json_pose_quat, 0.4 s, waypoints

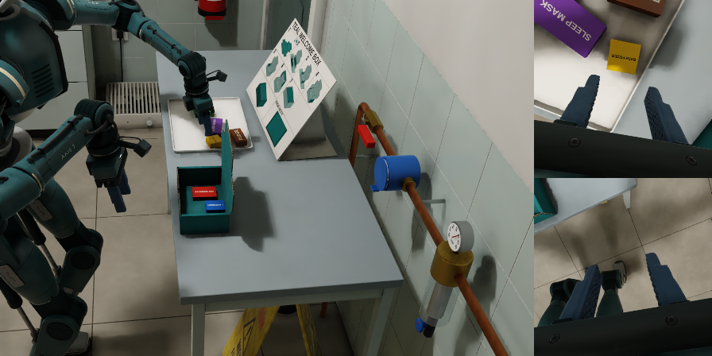R 332 -270 1025, 21 0 -98, 0 -100 0, 50. L 478 283 862, 19 8 -98, 39 -92 0, 51. Base. Camera 561 -1388 1948, 5 80 -60, 100 -1 7
{"right": {"position": [0.332, -0.270, 1.025], "rotation": [0.002, 0.994, -0.001, 0.107], "gripper": 0.050}, "left": {"position": [0.478, 0.283, 0.862], "rotation": [0.021, -0.975, -0.200, -0.099], "gripper": 0.051}, "base": [0.000, 0.000, 0.000]}

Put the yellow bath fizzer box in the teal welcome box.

{"left": {"position": [0.503, 0.295, 0.819], "rotation": [0.023, -0.969, -0.225, -0.099]}}
